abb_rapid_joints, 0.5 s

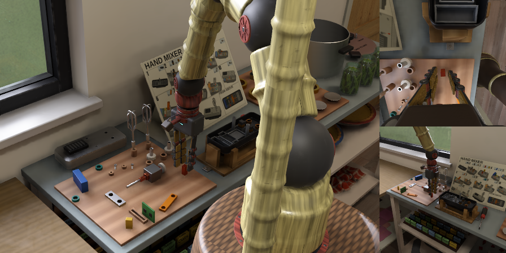R joints 31 41 34 80 0 25 60, 537 -301 57, 0 0 -100, -100 2 0, 30. Torso joints 377. Base. Camera -300 695 1038, 53 -64 -55, -75 -66 5
MoveAbsJ [30.9,40.9,34.2,80.1,0.5,24.8,60.1], vmax, fine, tool0;
g_MoveTo 30.0;
Set_torso [377.4];
Set_base [0.0,0.0,0.0];

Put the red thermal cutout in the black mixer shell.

MoveAbsJ [30.8,41.0,34.5,80.1,0.2,23.9,60.4], vmax, fine, tool0;
g_MoveTo 8.0;
Set_base [0.1,-0.1,0.0];
